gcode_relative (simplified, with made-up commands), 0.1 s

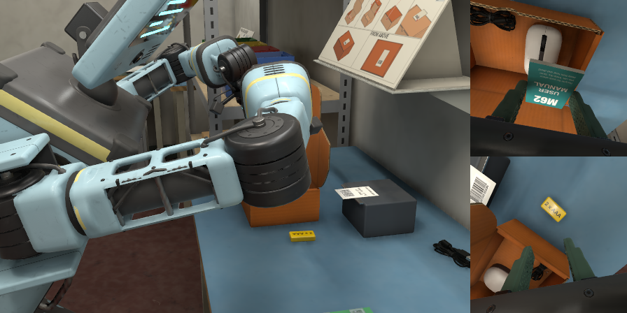R 497 13 113, 13 4 -99, -61 -78 -12, 43. L 495 232 126, 31 1 -95, -2 100 1, 60. Base. Camera 316 -856 474, 9 94 -32, 99 -10 -3

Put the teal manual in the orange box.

T1 G91 G1 X6.0 Y-14.2 Z-0.8 A-2.3 B-1.2 C7.2 S51.6
T2 G91 G1 X2.6 Y-23.8 Z1.1 A0.0 B0.0 C0.0 S55.8
